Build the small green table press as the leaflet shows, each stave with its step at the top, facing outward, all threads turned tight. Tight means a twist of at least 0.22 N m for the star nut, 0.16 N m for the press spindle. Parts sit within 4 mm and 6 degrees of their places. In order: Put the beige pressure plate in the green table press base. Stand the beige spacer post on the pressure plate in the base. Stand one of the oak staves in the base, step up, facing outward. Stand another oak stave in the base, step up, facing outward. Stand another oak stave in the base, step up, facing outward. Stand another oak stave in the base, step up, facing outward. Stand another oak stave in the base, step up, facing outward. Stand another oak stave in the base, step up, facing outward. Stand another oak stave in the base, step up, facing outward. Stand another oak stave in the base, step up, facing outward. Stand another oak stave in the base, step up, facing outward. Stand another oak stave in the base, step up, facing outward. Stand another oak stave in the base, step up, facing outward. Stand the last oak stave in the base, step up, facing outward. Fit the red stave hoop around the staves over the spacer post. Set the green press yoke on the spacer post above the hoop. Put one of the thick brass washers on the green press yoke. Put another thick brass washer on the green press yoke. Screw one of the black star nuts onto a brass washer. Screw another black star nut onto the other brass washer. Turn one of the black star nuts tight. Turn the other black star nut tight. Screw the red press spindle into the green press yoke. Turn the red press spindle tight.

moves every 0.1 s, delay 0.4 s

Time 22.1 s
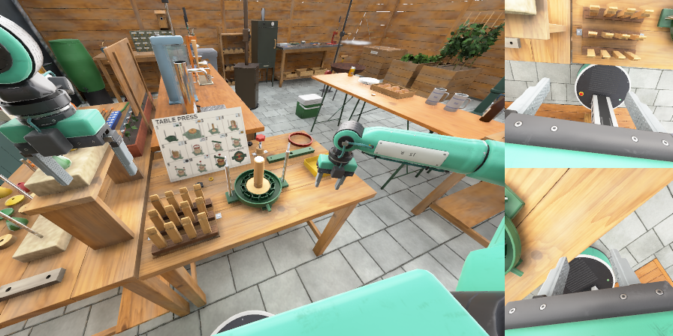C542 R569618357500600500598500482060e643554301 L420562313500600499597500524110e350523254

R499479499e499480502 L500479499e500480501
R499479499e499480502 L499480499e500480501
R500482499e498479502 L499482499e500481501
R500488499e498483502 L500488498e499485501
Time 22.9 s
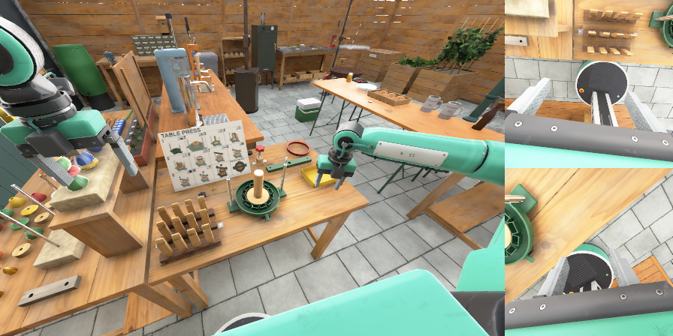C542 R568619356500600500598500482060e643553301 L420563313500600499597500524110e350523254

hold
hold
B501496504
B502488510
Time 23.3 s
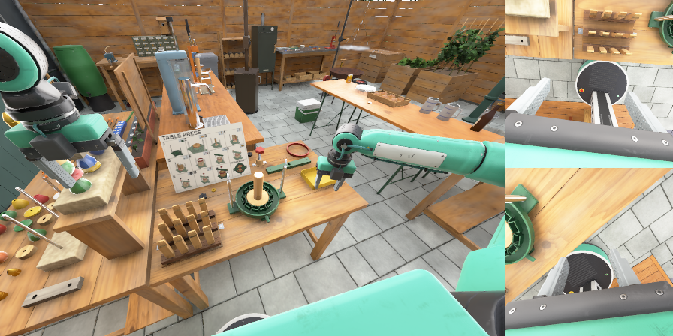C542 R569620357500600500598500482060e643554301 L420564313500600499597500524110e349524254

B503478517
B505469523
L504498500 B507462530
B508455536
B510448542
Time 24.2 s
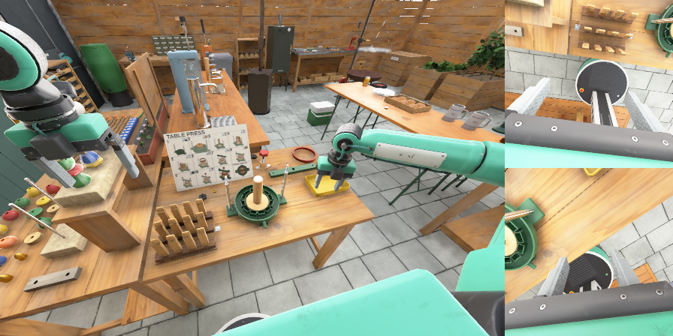C542 R569620357500600500598500482060e643554301 L420564313500600499597500524110e350524255

B514431556
B514431556
B514432554
B513434552
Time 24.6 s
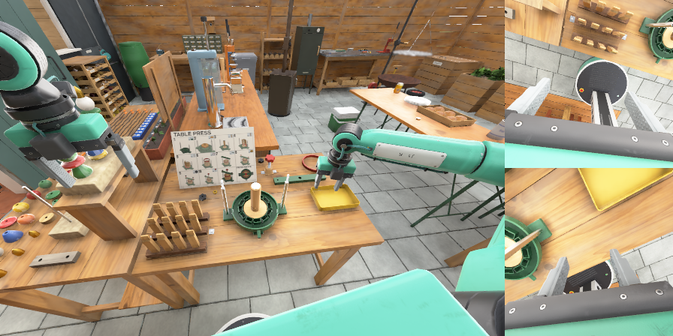C542 R568620357500600500598500482060e642554301 L420564313500600499597500524110e349524255

B512438550
B511443546
R498498498 B510449541
B508455536
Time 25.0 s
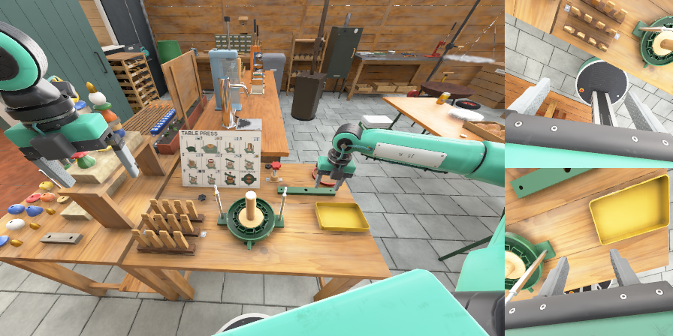C542 R568620357500600500598500482060e642554301 L420564313500600499597500524110e349524255

B506462530
B505470524
B504479517
B502488510
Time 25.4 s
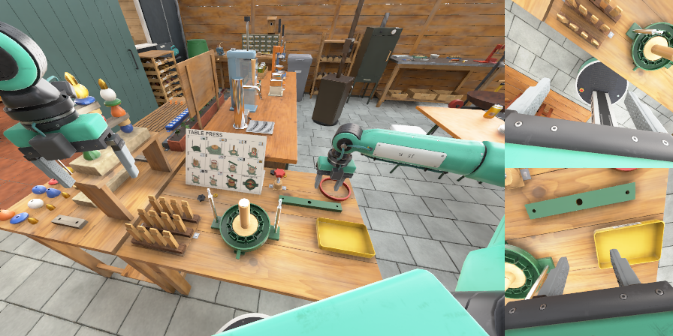C542 R568620356500600500598500482060e642554301 L420564313500600499597500524110e349524254

hold
hold
hold
hold
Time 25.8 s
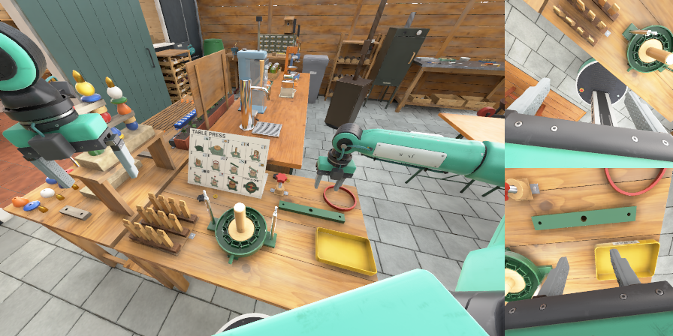C542 R568620356500600500598500482060e642554301 L420564313500600499597500524110e348524254

hold
L500506500500509500500
L499512500500518500500
L499518501500527500500
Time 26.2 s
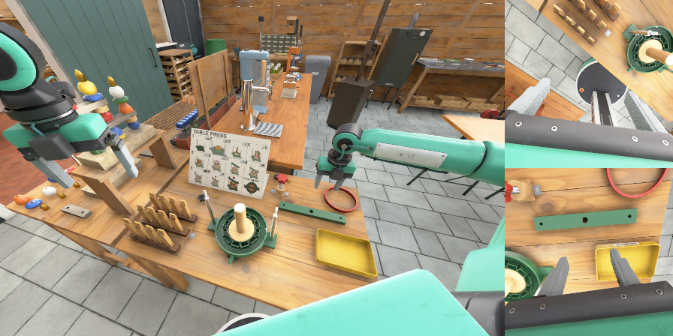C542 R568620356500600500598500482060e643554301 L420564313500600499597500524110e350524254

L499522502500532500500
L499524502500535500500e497514505
L499524502501535500492e498513504
L499524502501535500500e498514504
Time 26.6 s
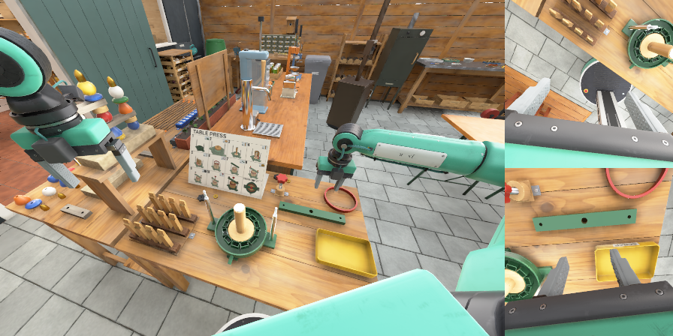C542 R568620356500600500598500482060e642554301 L420567313500600499599500511110e349526255

L499524502500535500492e498515505
L499523503500536500500
L498523503501536500492
L498524503501535500500
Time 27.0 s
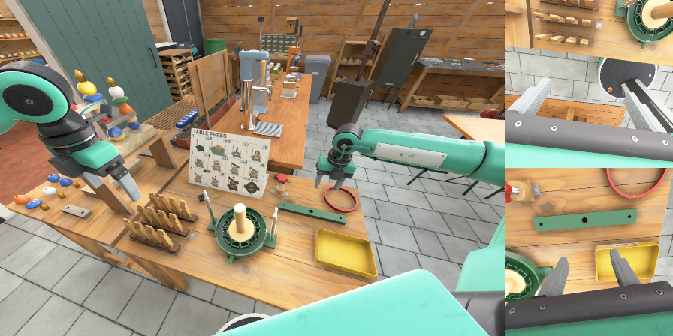C542 R568620356500600500598500482060e643554301 L420577314500600499592500461102e348532257

L499524502500535500491e499512504
L500524502500535500500
L500523503501535500491
L499523504501536500500
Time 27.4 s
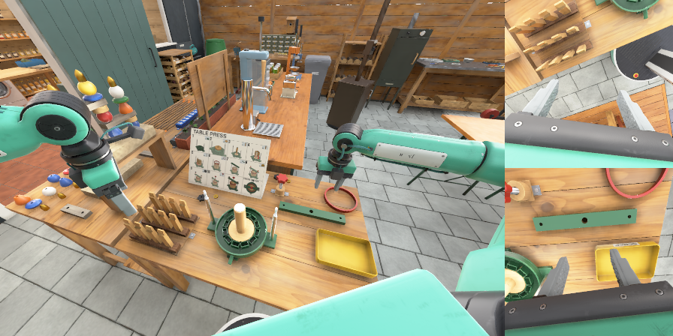C542 R568620356500600500598500482060e643554301 L420587316500600499560500420086e347539259

L499523503501536501492
L499524503501535500500e501511504
L499524503500535500491e501509504
L498523503500535500500e501511504
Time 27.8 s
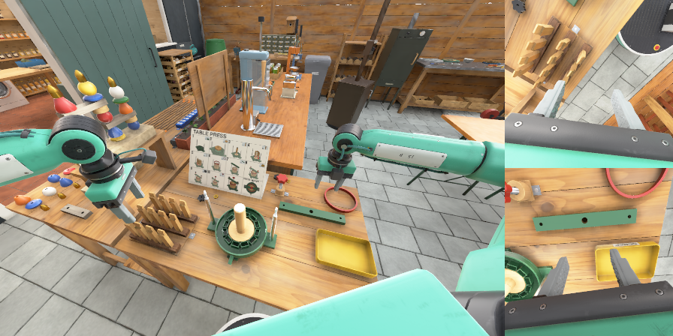C542 R568620356500600500598500482060e643554301 L419598318500600500511500401068e346545260

L499523503501535500491e502510504
L498524503501535500500
L498524503500536500493
L498523503500536500500
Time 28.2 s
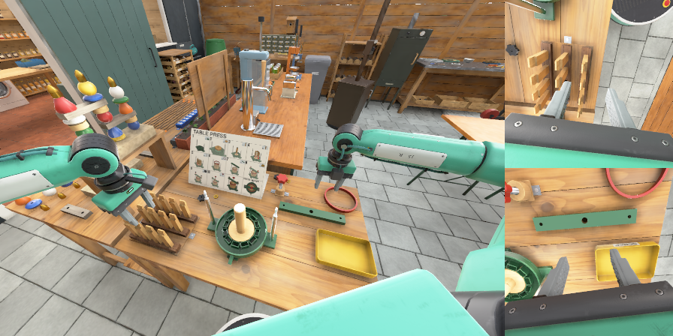C542 R568620356500600500598500482060e643554301 L419609319500600500459500409051e346550261

L498524502501535500500
L498524502501535500500e501509503
L498523502500535500500e502506505
L498522502500534500500
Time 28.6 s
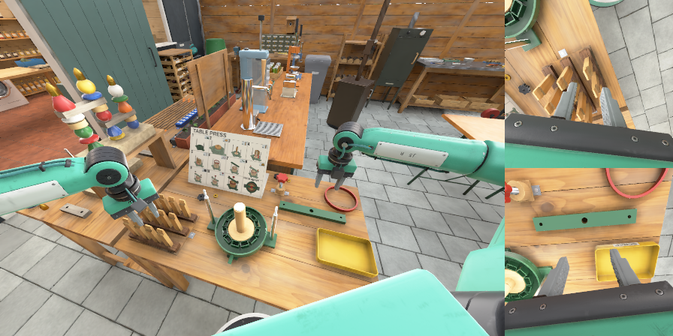C542 R568619356500600500598500482060e643554301 L418618321500600500419500442035e346553263

L499521501501531500500
L500516501501524500500
L500510500501516500500
L500504499500508500500
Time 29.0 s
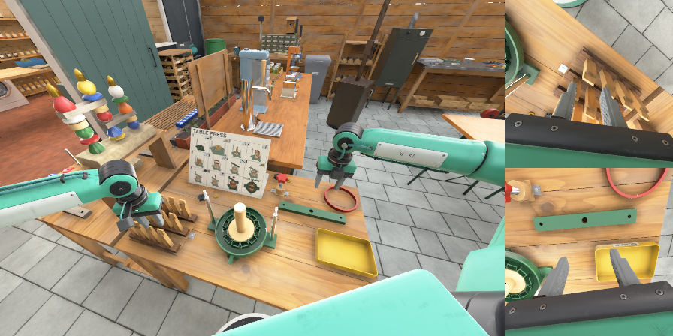C542 R568620356500600500598500482060e643554301 L418630323500600500400500491035e347558264

hold
hold
hold
hold
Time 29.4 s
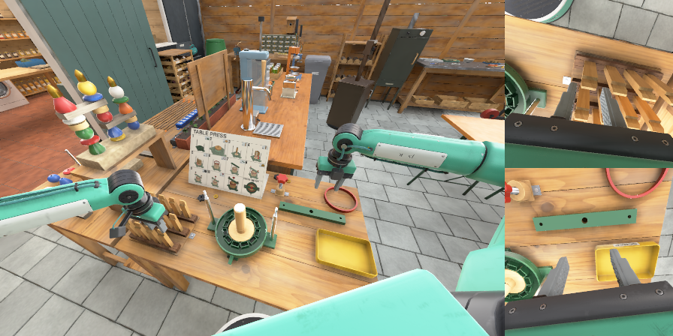C542 R568620356500600500598500482060e643554301 L418637323500600500404500527035e347561265

hold
L499499498
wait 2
L500499499
hold
L500506499
